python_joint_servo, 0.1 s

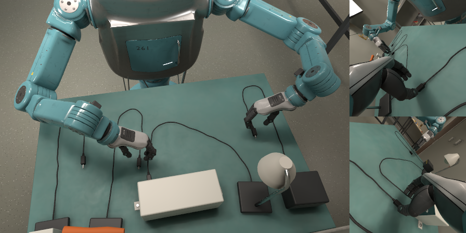R joints 73 33 -44 104 77 -83 -29, 549 -103 854, 14 -2 -99, 15 99 0, 36, tips 15 21 125, 21 72 126, 4 72 125. L joints 70 63 -41 100 108 -86 -65, 507 294 863, 13 -2 -99, 8 100 -1, 36, tips 15 -21 124, 21 -73 126, 5 -73 126. Torso joints 157. Base. Camera 832 -52 1542, -50 10 -86, 17 99 2
right.servo_j([1.268, 0.576, -0.776, 1.808, 1.340, -1.444, -0.499])
right.gripper.move(0.036)
right.move_thumb(0.015, 0.021, 0.125)
right.move_index(0.021, 0.072, 0.126)
right.move_middle(0.004, 0.072, 0.125)
left.servo_j([1.214, 1.097, -0.709, 1.743, 1.877, -1.492, -1.143])
left.gripper.move(0.036)
left.move_thumb(0.015, -0.021, 0.124)
left.move_index(0.021, -0.073, 0.126)
left.move_middle(0.005, -0.073, 0.126)
torso.move(0.157)
base.move(0.000, 0.000, 0.000)

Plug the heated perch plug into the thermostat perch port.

right.gripper.move(0.035)
right.move_thumb(0.015, 0.021, 0.124)
right.move_middle(0.004, 0.072, 0.126)
left.servo_j([1.191, 1.105, -0.709, 1.740, 1.874, -1.480, -1.163])
left.move_thumb(0.016, -0.021, 0.124)
left.move_index(0.020, -0.072, 0.126)
left.move_middle(0.005, -0.072, 0.126)
